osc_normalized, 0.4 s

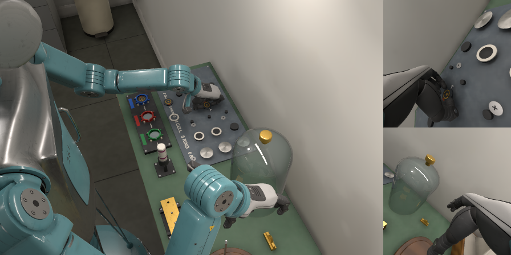R 478 -284 218, 0 0 -100, 100 0 0, 96, tips 15 -12 123, 21 106 124, 4 106 125. L 566 232 1, -3 24 -97, -100 0 3, 16, tips 17 -25 106, 17 -68 108, 7 -44 69. Base. Camera 261 -584 955, 18 61 -77, 94 -33 -4

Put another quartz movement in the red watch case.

[0.000, 0.000, 0.000, 0.000, 0.000, 0.000, -1.00, 0.000, 0.000, 0.000, 0.000, 0.000, 0.000, 0.000, 0.000, 0.000, -0.025, 0.001, 0.165, 0.000, 0.002, -0.013, 0.71, 0.000, 0.000, 0.000, 0.000, 0.000, 0.000, 0.000, 0.000, 0.000, 0.000, 0.000, 0.000]
